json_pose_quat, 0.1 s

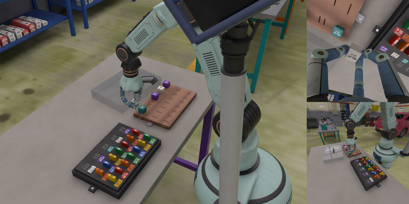R 412 -51 110, -1 -1 -100, 0 100 -1, 14, tips 0 -29 145, 5 6 144, -5 6 144. Base. Camera -170 766 904, 40 -68 -62, -86 -51 0
{"arm": {"position": [0.412, -0.051, 0.110], "rotation": [0.005, 0.001, -1.000, 0.003], "gripper": 0.014, "thumb": [0.000, -0.029, 0.145], "index": [0.005, 0.006, 0.144], "middle": [-0.005, 0.006, 0.144]}, "base": [0.000, 0.000, 0.000]}

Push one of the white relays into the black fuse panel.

{"arm": {"position": [0.412, 0.002, 0.110], "rotation": [0.006, 0.001, -1.000, 0.000], "gripper": 0.038, "thumb": [0.000, 0.010, 0.122], "index": [-0.030, -0.018, 0.100], "middle": [0.031, -0.018, 0.099]}}
